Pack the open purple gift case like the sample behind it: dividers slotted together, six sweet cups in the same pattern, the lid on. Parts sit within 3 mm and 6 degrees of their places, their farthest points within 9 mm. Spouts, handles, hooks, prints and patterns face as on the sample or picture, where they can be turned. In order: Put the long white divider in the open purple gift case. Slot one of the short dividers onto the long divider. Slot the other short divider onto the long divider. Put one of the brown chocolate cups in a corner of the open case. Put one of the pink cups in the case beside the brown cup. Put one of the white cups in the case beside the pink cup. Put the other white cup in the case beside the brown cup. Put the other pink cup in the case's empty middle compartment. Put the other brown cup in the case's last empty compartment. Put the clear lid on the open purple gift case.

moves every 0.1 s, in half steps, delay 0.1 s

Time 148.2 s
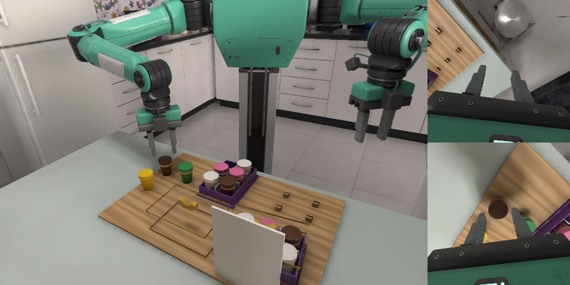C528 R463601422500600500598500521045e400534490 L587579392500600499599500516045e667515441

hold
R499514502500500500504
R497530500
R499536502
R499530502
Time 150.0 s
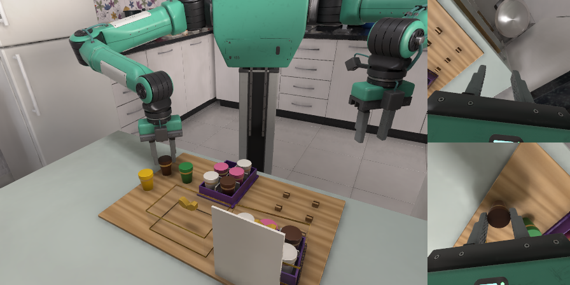C528 R463608422500600500598500521038e401537490 L587579392500600499599500516045e667515441

R565424495
R602430492
R621450488
R629474489
R631490488
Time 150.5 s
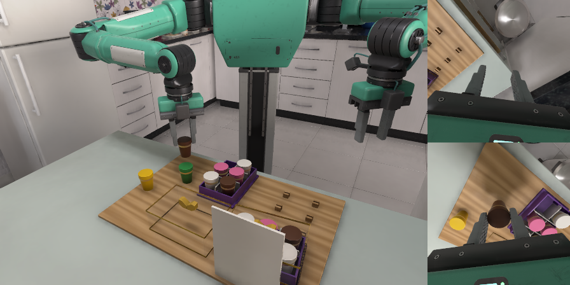C528 R481592420500600500598500521038e409531478 L587579392500600499599500516045e667515441

R617500490
R591508493
R556510498
R523506502
hold
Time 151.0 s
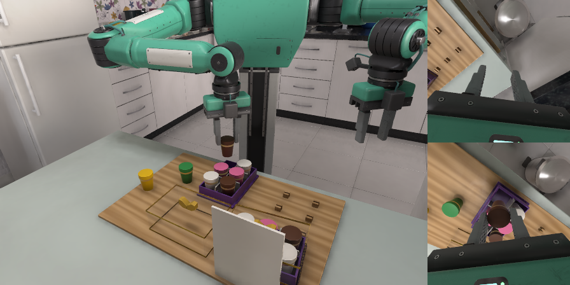C528 R508593418499600500598501521038e427534462 L587579392500600499599500516045e667515441

hold
hold
R499512502
R498528499
R497544500
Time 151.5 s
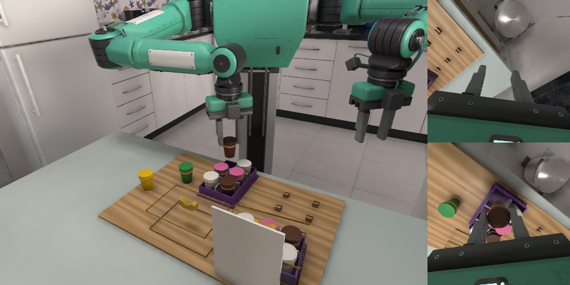C528 R508595418500600500598500521038e427535462 L587579392500600499599500516045e667515441

R497548500
R499548502
R499540502
R499526504
R500514503
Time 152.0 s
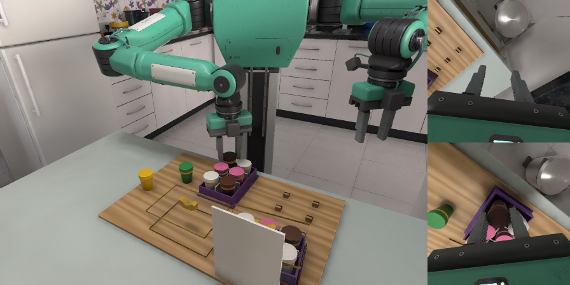C528 R508606417500600500598500521038e428541463 L587579392500600499599500516045e667515441

R499504502
hold
hold
R499498502
hold
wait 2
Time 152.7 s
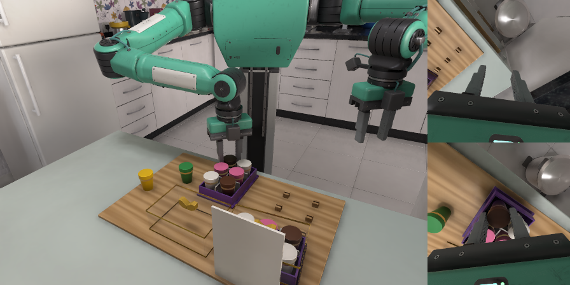C528 R508607417500600500598500521038e428541463 L587579392500600499599500516045e667515441

R499498502500500500507
hold
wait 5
R498486503
R500470503
R517458490498502499500
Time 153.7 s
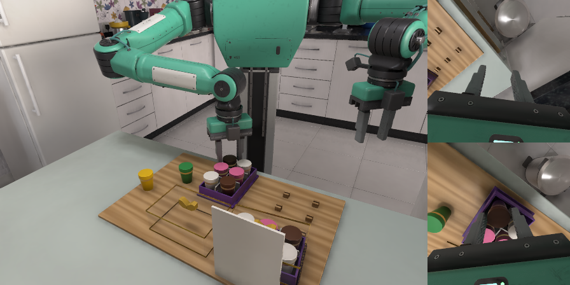C528 R508606417499600500598500521045e428540463 L587579392500600499599500516045e667515441

R539458473498506499500
R546474467500508500500
R540494472500506500500
R523504485500504500500
hold
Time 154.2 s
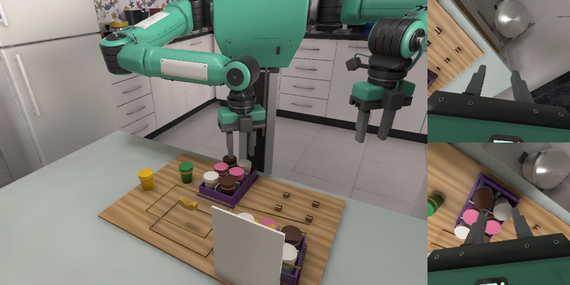C528 R517600411500600500599500517045e437538457 L588579391500600499599500516045e667515441

R499498502
hold
hold
R499508502
R499520502
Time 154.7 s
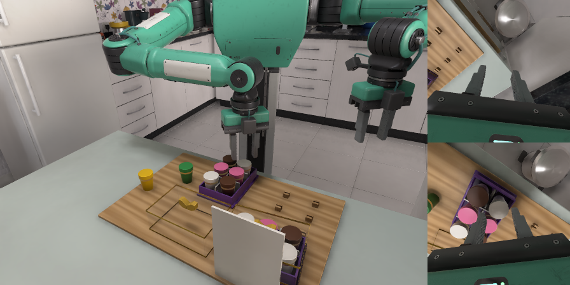C528 R517600410500600500599500516045e438538457 L587579392500600499599500516045e667515441

R498526503
R496526502
R498522503
R499516502
R499508502
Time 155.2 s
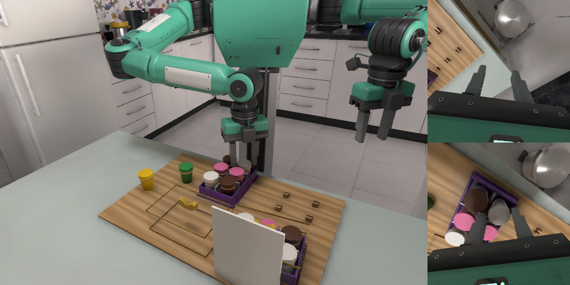C528 R517606410500600500599500516045e438541457 L587579392500600499599500516045e667515441

R499502502
hold
hold
R499498502500500500490
hold
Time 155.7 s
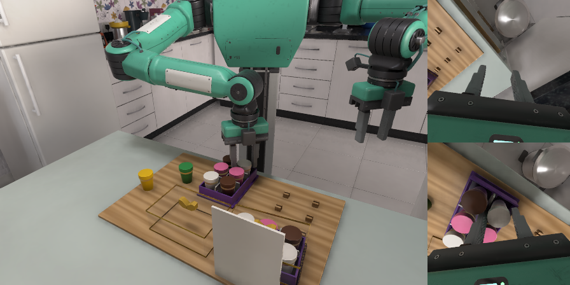C528 R517607410500600500599500516038e438541457 L587579392500600499599500516045e667515441

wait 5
R498496503
R499494504
R501494506498496499500
R501496506501492498500
R501498506500492500500
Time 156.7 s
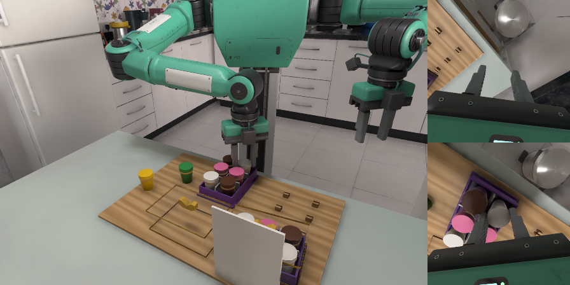C528 R518607411500600500598500518038e438541457 L587579392500600499599500516045e667515441

R500500503500494500500
R500502503
R498502503
hold
hold
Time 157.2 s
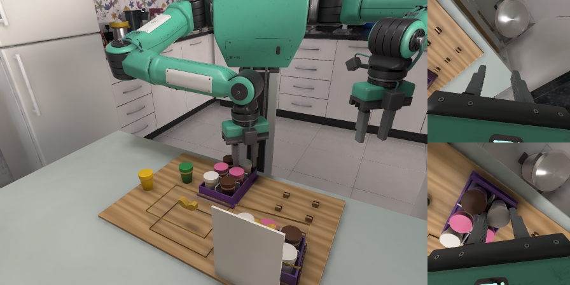C528 R518607411500600500598500521038e438541457 L587579392500600499599500516045e667515441

hold
R499500502500500500507
hold
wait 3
R500496503
R500486503
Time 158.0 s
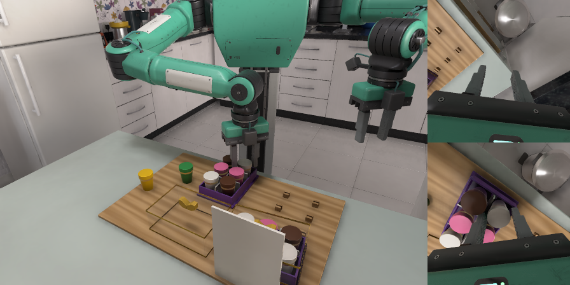C528 R518607411500600500598500521045e438541457 L587579392500600499599500516045e667515441

R499464502
R494448498500510500500
R483448486500534500500
R473458473500556500500
R467470464500566497500
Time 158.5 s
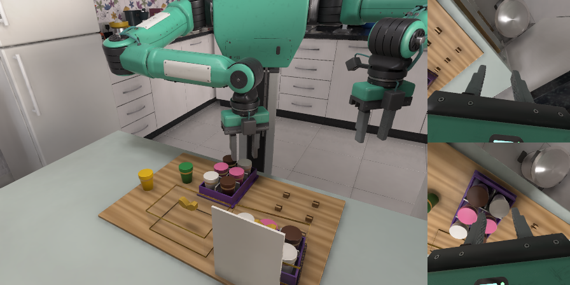C528 R517599410500600500599500512045e437537457 L587579392500600499599500516045e667515441

R465480460501568498500
R464486457500570500500
R464488457500568500500
R464490457498568499500
R461492458498570499500
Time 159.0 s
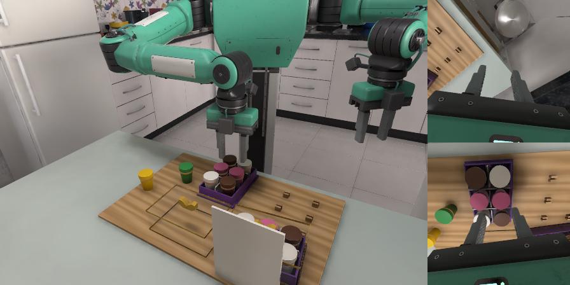C528 R508594399500600500588500452045e436536457 L587579392500600499599500516045e667515441

R463496459500570500500
R464496457500568500500
R464498457500568500500
R461498458500568500500
R461500458500568500500
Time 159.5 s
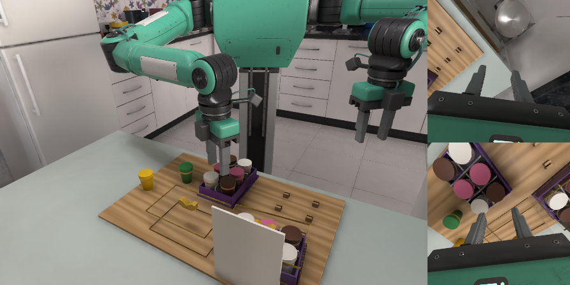C528 R498593386500600501537500407045e438536456 L587579392500600499599500516045e667515441

R461500458498570499500
R464502457498570499500
R463504459500568500500
R463506459500568500500
R466506461499564502500
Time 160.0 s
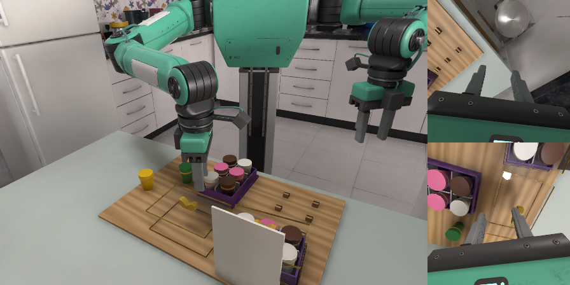C528 R488594374500600501476501403045e442536454 L587579392500600499599500516045e667515441

R473506469497550500500
R482504480498534499500
R490502493500516500500
hold
hold
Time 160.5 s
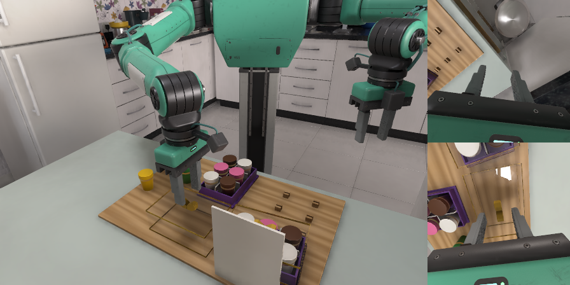C528 R484596367501600500446501416045e446536453 L587579392500600499599500516045e667515441

hold
hold
R497514505498500499479
R494530508
R494538508
R498532503
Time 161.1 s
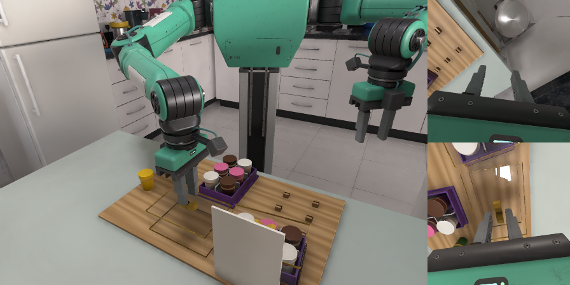C528 R483600368500600500446500416024e445539453 L587579392500600499599500516045e667515441

R500518503
hold
hold
hold
R498498503500498500483
